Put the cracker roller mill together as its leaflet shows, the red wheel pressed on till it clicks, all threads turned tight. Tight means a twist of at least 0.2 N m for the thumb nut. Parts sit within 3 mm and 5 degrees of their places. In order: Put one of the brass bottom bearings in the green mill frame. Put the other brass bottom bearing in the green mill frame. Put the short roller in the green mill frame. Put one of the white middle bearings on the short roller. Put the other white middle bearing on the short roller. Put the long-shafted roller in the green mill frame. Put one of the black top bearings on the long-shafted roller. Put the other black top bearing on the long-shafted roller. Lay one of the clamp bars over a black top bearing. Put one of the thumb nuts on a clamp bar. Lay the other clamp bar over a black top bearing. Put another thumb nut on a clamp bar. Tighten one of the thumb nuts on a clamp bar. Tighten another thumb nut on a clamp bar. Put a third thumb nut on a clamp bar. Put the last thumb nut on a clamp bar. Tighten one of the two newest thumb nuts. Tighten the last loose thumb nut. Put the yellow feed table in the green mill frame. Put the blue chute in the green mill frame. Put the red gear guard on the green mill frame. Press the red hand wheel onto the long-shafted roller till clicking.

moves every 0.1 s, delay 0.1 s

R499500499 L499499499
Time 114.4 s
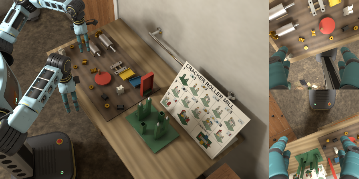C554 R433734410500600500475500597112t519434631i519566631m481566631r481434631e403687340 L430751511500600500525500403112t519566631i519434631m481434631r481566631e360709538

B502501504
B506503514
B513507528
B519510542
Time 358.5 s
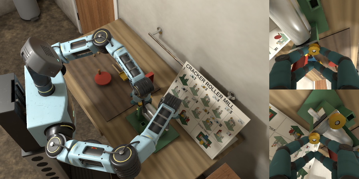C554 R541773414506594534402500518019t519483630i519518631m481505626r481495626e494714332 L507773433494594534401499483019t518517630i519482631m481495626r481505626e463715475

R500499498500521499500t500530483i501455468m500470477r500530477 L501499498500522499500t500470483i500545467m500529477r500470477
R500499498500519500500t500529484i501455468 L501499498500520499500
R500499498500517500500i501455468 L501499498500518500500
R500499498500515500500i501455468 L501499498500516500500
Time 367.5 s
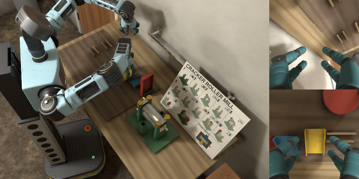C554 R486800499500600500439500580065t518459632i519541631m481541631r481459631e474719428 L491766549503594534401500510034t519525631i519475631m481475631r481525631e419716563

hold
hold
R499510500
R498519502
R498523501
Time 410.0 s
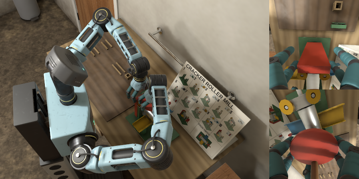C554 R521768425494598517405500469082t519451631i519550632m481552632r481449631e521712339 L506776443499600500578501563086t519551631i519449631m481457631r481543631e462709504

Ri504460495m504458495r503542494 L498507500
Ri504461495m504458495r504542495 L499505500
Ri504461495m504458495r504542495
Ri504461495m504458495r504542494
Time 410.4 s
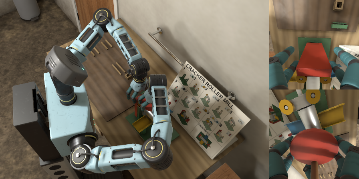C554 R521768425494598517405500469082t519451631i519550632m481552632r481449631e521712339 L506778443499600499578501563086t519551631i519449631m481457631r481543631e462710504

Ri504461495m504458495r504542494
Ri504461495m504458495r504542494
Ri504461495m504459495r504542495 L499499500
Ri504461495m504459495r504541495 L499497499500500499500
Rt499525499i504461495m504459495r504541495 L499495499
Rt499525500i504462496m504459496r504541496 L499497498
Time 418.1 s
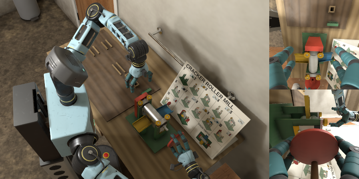C554 R548786388456499590500400499082t518451631i519549631m481551632r481449631e512754305 L505753444502600495578501563091t519554631i519447631m481447631r481553631e455703505

R488498515i505458494m505455494r505545493
R491498511i505457494m505455494r505545493
R494499507i505457494m505455494r505545493
R495499505i505457494m505455494r505546493
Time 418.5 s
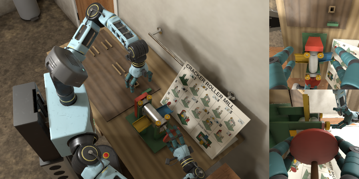C554 R544786393456499590500400499082t518451631i519549632m481551632r481449631e511754304 L505753444502600495578501563091t519554631i519447631m481447631r481553631e455703505

R496499504i505457494m505455494r505546493
Ri505457494m505455494r505546493
Ri505457494m505455494r505546493
Ri505457494m505455494r505546493
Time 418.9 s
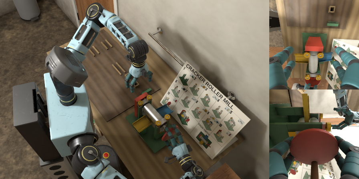C554 R543786395456499590500400499082t518451631i519549632m481551632r481449631e511754304 L505753444502600495578501563091t519554631i519447631m481447631r481553631e455703505

Ri505457494m505455494r505546493
Ri505457494m505455494r505546493
R496499503i505457494m505455494r505546493
R493499507i505457494m505455494r505546493
R492499509i505457494m505455494r505546493
R492499509i505457494m505455494r505546493
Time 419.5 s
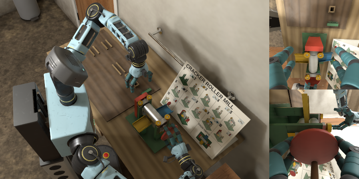C554 R541786396456499590500400499082t518451631i519549632m481551632r481449631e511754304 L505753444502600495578501563091t519554631i519447631m481447631r481553631e455703505

R493499508i505457494m505455494r505546493
R493499508i505457494m505455494r505546493
R492499510t499529499i505458494m505455494r505545493
R491499511i505458494m505456494r505545493
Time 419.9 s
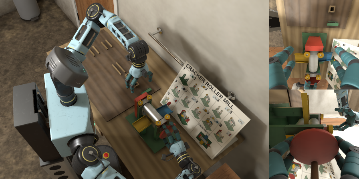C554 R540786398456499590500400499082t518451631i519549632m481551632r481449631e511754304 L506753444502600495578501563091t519554631i519447631m481447631r481553631e455703505

Ri505458494m505456494r505545494
Ri505458494m505456494r505545493
Rt500527498i500457494m500455494r500546493
hold
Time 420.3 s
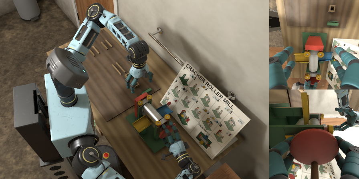C554 R540787398457499590500400499082t518451631i519549631m481552631r481449631e511754303 L506753443502600496578501563091t519554631i519447631m481447631r481553631e455703506

hold
R496499504t500525499i500459495m500457495r500543495
R499499499t500522500i500462497m500460497r500540496
R502499496t500521500i500465497m500463497r500538497
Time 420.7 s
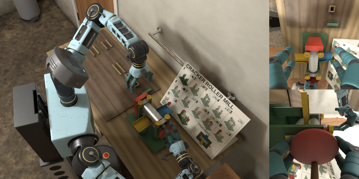C554 R540786398456499590500400499081t519452631i519549632m481551632r481449631e511754304 L506753444502600495577501563091t519554631i519447631m481447631r481553631e455703506

R503499494t499520500i500466497m500464497r500537497
R503499494500500500500t499522500i500464497m500462497r500539497
Rt499524499i500461496m500460496r500541495
Rt499525499i500460496m500459496r500542495
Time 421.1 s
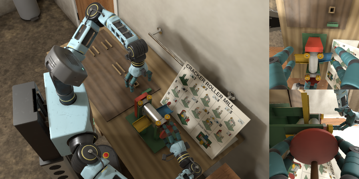C554 R541786398456500590500400500082t519451631i519549632m481551632r481449631e511754304 L505753445502600495577501563091t519554631i519447631m481447631r481553631e455703506

Ri500459495m500457495r500544494
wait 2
R499499500i500460495m500458495r500543495
R498499501
R496499503
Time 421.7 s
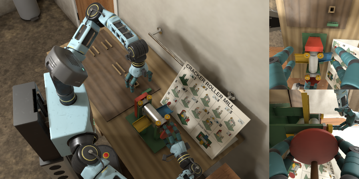C554 R541786397456500590500400499082t519451631i519549632m481551632r481449631e511754304 L505753444502600495578501563091t519554631i519447631m481447631r481553631e455703505

R495499504
R495499504
Rt499524499i500461496m500459496r500542495
hold
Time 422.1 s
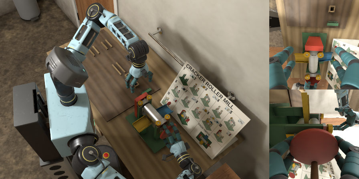C554 R541786397456500590500400499082t519451631i519549632m481551632r481449631e511754303 L506753444502600495578501563091t519554631i519447631m481447631r481553631e455703505

Rt499523499i500462496m500460496r500541495
hold
R496500503t499517500i500471499m500470499r500531499
Rt500506501i500490501m500490501r500510501
Rt500499500i500501500m500501500r500499500
Rt500497500i500503500m500503500r500497500
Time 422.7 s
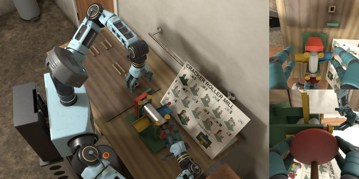C554 R540786398456500590500400499083t519451631i519550631m481552631r481448631e511754303 L505753444502600495578501563091t519554631i519447631m481447631r481553631e455703505

Rt500496500i500504500m500504500r500496500
Rt500490500i500508500m500508500r500492500
Rm500508500
Rt500495500i500504500m500503500r500497500
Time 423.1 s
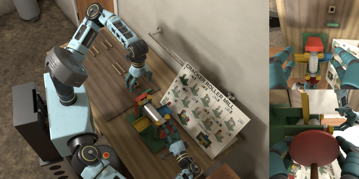C554 R540786398456499590500400499095t519445631i519556631m481558631r481443631e511754304 L505753444502600495577501563091t519554631i519447631m481447631r481553631e455703505

Rt499500500m500498500r500501500
Rm500497500
R500499499
R506499492
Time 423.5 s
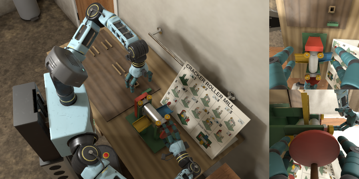C554 R540786398456499590500400499103t518440631i519560631m481560631r481440631e511755304 L505753444502600495577501563091t519554631i519447631m481447631r481553631e455703505

R512497482
R518488474
R521477469
R524465466
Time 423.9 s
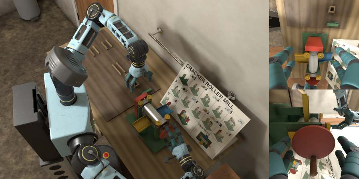C554 R544785393456499590500400499103t518441631i519560631m481559631r481441631e511754303 L505753444502600495578501563091t519554631i519447631m481447631r481553631e455703505

R524459465
R521461470
R516469477e504487501
R509481487
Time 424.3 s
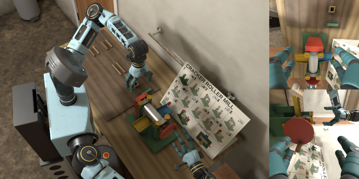C554 R553772381456500590500400500103t518441631i519560631m481559631r481441631e511749301 L505753444502600495578501563091t519554631i519447631m481447631r481553631e455703505

R503491495
hold
hold
hold
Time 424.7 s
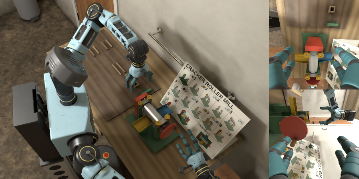C554 R556768378456500590500400499103t518441631i519560631m481559631r481441631e511746301 L505753444502600495578501563091t519554631i519447631m481447631r481553631e455703505

R499499500
hold
hold
hold
